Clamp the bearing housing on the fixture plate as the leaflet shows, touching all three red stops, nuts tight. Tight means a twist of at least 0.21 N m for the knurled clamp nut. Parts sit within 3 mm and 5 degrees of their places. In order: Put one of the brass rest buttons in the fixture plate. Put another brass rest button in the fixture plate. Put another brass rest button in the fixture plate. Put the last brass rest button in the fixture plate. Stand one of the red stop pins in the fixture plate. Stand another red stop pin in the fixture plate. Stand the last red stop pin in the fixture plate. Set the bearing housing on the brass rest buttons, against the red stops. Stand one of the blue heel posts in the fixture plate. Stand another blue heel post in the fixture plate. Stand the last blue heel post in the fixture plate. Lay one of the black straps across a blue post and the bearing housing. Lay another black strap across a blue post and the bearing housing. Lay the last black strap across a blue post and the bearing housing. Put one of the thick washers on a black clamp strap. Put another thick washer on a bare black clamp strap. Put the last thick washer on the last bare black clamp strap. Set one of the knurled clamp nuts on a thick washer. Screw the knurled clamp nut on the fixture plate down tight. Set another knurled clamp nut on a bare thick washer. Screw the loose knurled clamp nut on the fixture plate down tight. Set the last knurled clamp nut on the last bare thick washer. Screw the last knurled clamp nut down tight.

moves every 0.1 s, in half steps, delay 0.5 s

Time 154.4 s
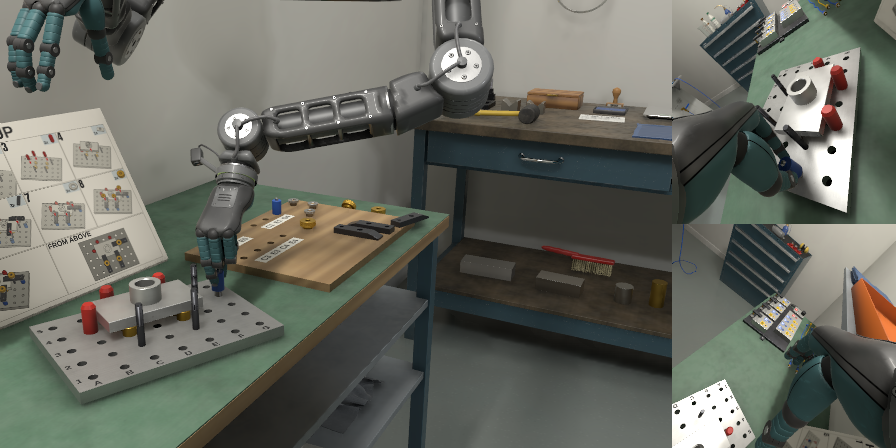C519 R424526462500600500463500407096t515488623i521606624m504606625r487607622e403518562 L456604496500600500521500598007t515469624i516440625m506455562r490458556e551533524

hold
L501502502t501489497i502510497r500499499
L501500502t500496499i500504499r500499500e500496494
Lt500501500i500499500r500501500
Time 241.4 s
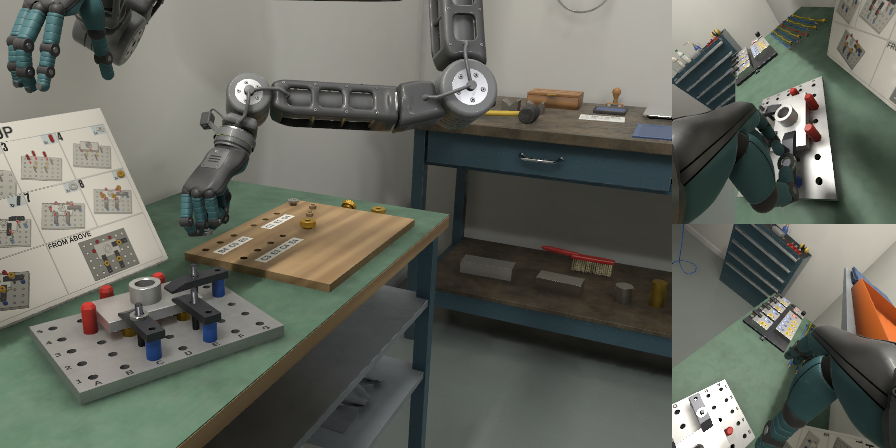C519 R424526462500600500463500407096t515488623i521606624m504606625r487607622e403518562 L451590499500600499546500589008t517470607i518438608m506455565r490458558e554541537

hold
L504500493513500511500
L506498486524498518500
L506496486518498513500
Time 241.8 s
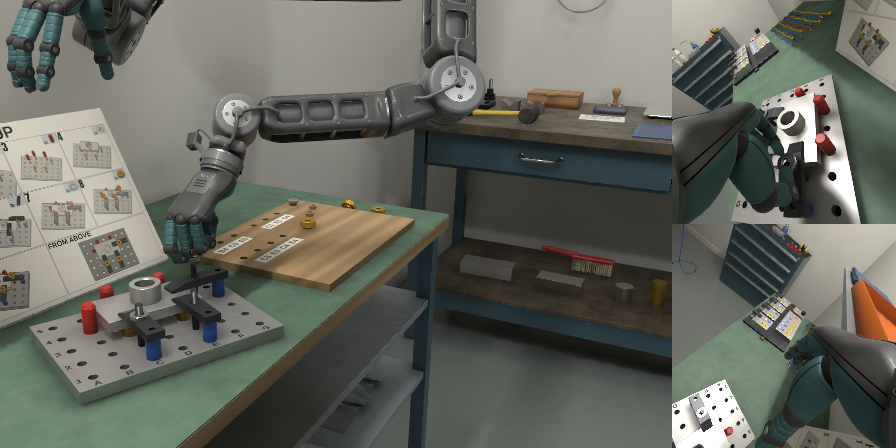C519 R423526462500600500463500407096t515488623i521606624m504606625r487607622e403518561 L448598490500600500546500589008t518470607i518438608m506455565r490458558e549540535

L501496496508500506500
hold
hold
hold
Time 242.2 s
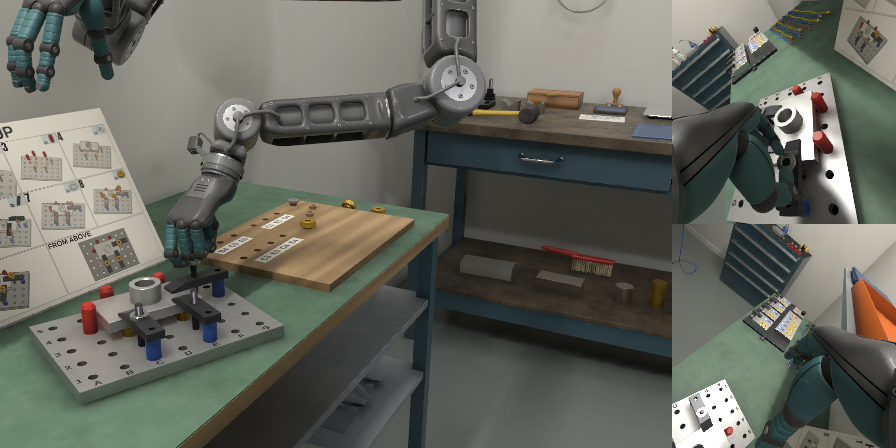C519 R423526462500600500463500407096t515488623i521606624m504606625r487607622e403518562 L449598490496600505546497589009t518470607i518438607m506455565r490458558e551539534

hold
L500502500503500503500
L500504500509500508500
L502508499510500507500
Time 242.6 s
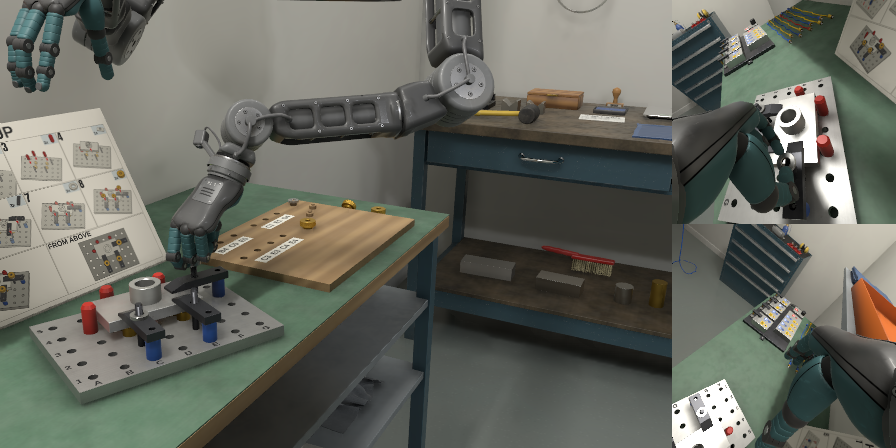C519 R423526462500600500463500407096t515488623i521606624m504606625r487607622e403518562 L449598489492599511546494589009t518470607i518438607m506455565r490458558e552539533

L501510502
L501510502
L500512500
L500510500
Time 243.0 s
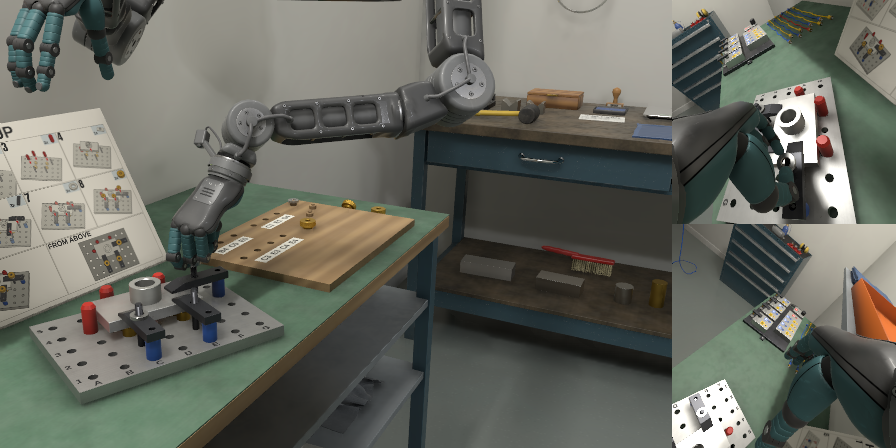C519 R423526462500600500463500407096t515488623i521606624m504606625r487607622e403518561 L449598489490599513546493589009t518470607i518438607m506455565r490458558e552539533

L500510500
L500512500
L500512500
L500510500
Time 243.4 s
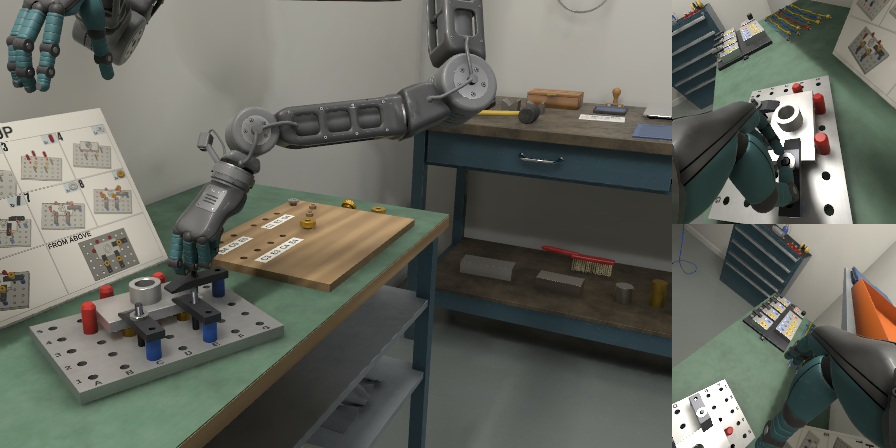C519 R424526462500600500463500407096t515488623i521606624m504606625r487607622e403518562 L449600489488598517546491588009t518470607i518438607m506455565r490458558e553539534

L500510500
L500510500
L501500502
hold
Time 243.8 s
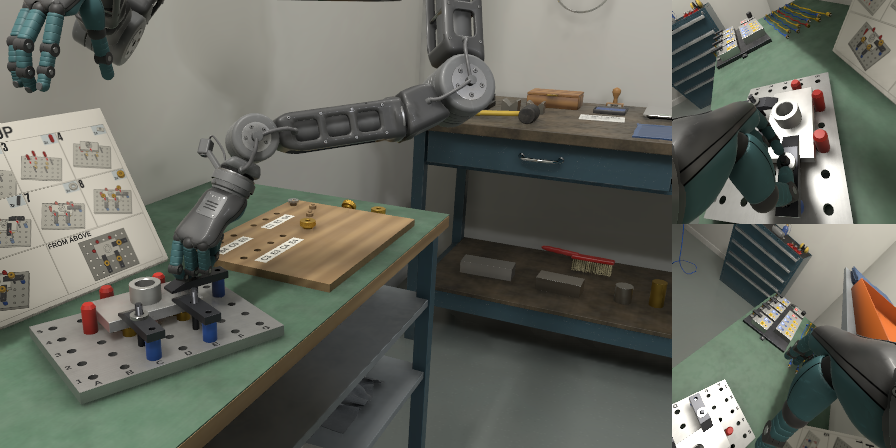C519 R424526462500600500463500407096t515488623i521606624m504606625r487607622e403518561 L449602489488598517546491588009t518470607i518438607m506455565r490458558e552540534

hold
hold
hold
hold
